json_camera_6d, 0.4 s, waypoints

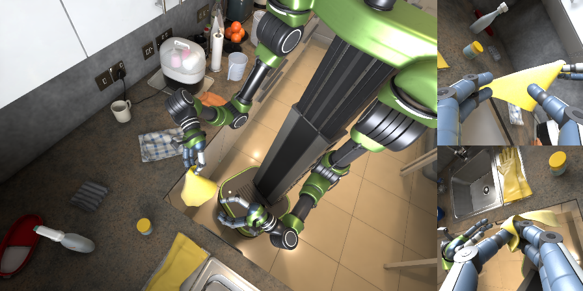R -82 88 751, -2 94 35, -72 -26 64, 0, tips 0 -4 145, 12 3 147, -12 4 147. L 17 226 783, -98 -15 16, 8 -93 -36, 46, tips 0 32 145, 12 -31 147, -12 -31 147. Base. Camera 1903, 9 -54 -84
{"right": {"position": [-0.082, 0.088, 0.751], "rotation": [-0.694, 0.239, -0.679, -0.720, -0.257, 0.645], "gripper": 0.000, "thumb": [0.000, -0.004, 0.145], "index": [0.012, 0.003, 0.147], "middle": [-0.012, 0.004, 0.147]}, "left": {"position": [0.017, 0.226, 0.783], "rotation": [-0.204, 0.336, -0.919, 0.083, -0.930, -0.359], "gripper": 0.046, "thumb": [0.000, 0.032, 0.145], "index": [0.012, -0.031, 0.147], "middle": [-0.012, -0.031, 0.147]}, "base": [0.000, 0.000, 0.000]}

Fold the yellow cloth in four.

{"right": {"position": [-0.105, 0.050, 0.709], "rotation": [-0.786, 0.285, -0.548, -0.614, -0.266, 0.743], "gripper": 0.000, "thumb": [0.000, 0.024, 0.127], "index": [0.012, -0.020, 0.133], "middle": [-0.012, -0.021, 0.133]}, "left": {"position": [-0.004, 0.194, 0.760], "rotation": [-0.328, 0.515, -0.792, 0.111, -0.811, -0.574], "gripper": 0.046, "thumb": [0.000, 0.032, 0.145], "index": [0.012, -0.031, 0.147], "middle": [-0.012, -0.031, 0.147]}, "base": [0.000, 0.000, 0.000]}
